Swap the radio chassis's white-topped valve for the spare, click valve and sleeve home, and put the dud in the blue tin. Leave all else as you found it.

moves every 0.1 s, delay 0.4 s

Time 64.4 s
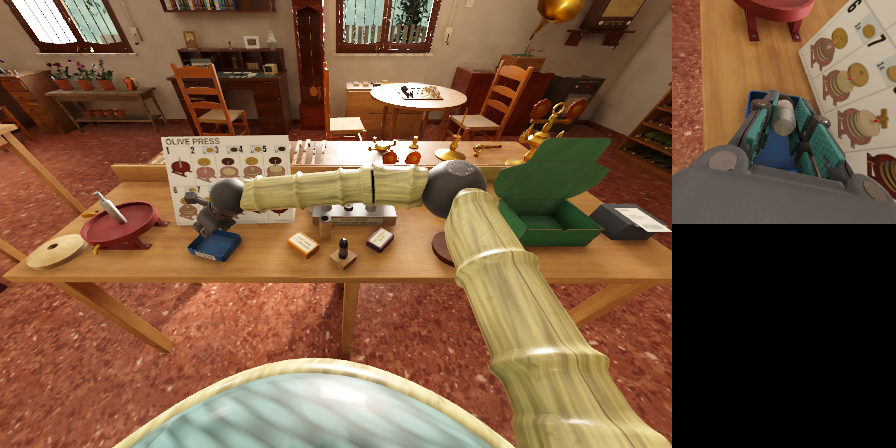C543 R400620377436571530542500591024e556565346

R501507500
hold
hold
hold
hold
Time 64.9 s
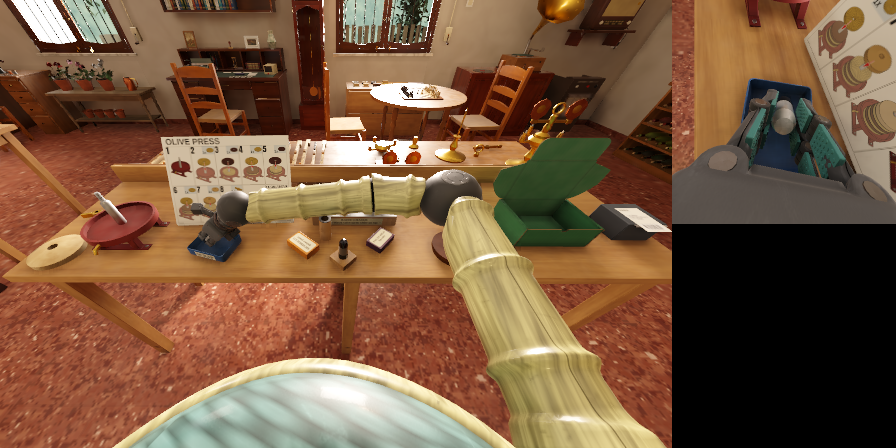C543 R401628376435570530542500591038e557570347

hold
R500488500500500500515
R502477499
R513474498499500498500
R526477497498501497500e521483497
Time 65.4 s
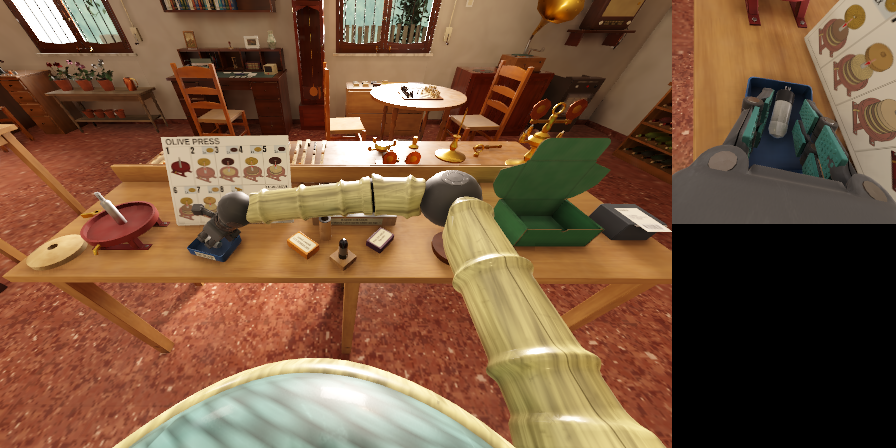C543 R401628376436570530542500591037e557570347

R542480495495503495500e533483495
R554482493493503492500e540477492
R560484492491504489500e540474490
R561487492490505488500
R561490493489506487500
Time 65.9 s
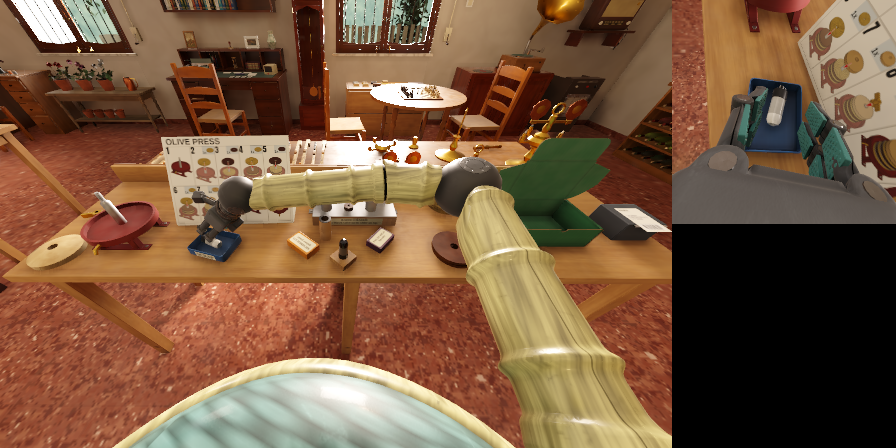C543 R412616375439574529544502590052e566561345

R563491492489507485500
R563492492489507484500
R563494492489507484500
R563495492489507485500
R564496492490507485500
